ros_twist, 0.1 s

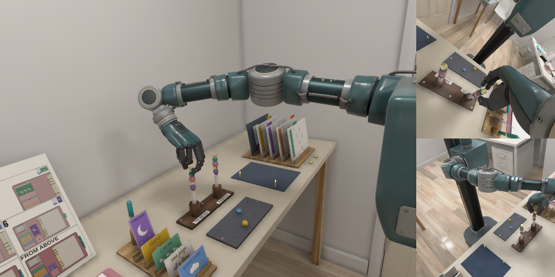R 575 -18 164, 2 0 -100, -100 -2 -2, 24, tips 15 27 124, 24 66 125, 6 66 125, -10 40 66, -21 39 59. Base. Camera 91 488 480, 60 -74 -32, -79 -61 -8

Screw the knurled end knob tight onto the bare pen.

twist: {linear: {x: 0.001, y: 0.006, z: 0.004}, angular: {x: 0.00, y: 0.00, z: 0.00}}
gripper: {position: 0.019}
thumb: {thumb_x: 0.000, thumb_y: 0.025, thumb_z: 0.000}
index: {index_x: 0.000, index_y: -0.027, index_z: 0.000}
middle: {middle_x: 0.000, middle_y: -0.025, middle_z: 0.000}
ring: {ring_x: 0.000, ring_y: 0.000, ring_z: 0.000}
little: {little_x: 0.000, little_y: 0.000, little_z: 0.000}
cmd_vel: {linear: {x: 0.000, y: 0.000}, angular: {z: 0.00}}
